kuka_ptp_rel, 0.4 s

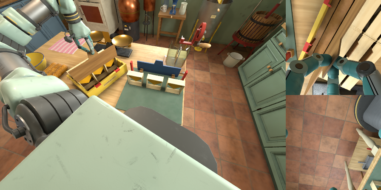R joints 127 87 -93 119 -145 165 51, 290 -459 1138, 0 0 -100, 0 100 0, 142, tips 0 -82 147, 71 41 147, -71 41 147. L joints 143 89 -128 98 -134 133 103, 342 564 1053, -1 -3 -100, -79 61 -1, 0, tips 0 5 146, 9 -6 147, -6 -4 146. Torso joints 383. Base. Head 32 59. Camera 80 37 1401, 43 27 -86, 53 -85 0

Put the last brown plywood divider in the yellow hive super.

R: PTP_REL {A1 -0.07, A2 -0.05, A3 0.01, A4 -0.05, A5 0.09, A6 -0.12, A7 0.10}
L: PTP_REL {A1 -4.59, A2 -2.97, A3 -2.28, A4 -4.07, A5 4.57, A6 -6.02, A7 1.75}
L: GRIP(7.2)
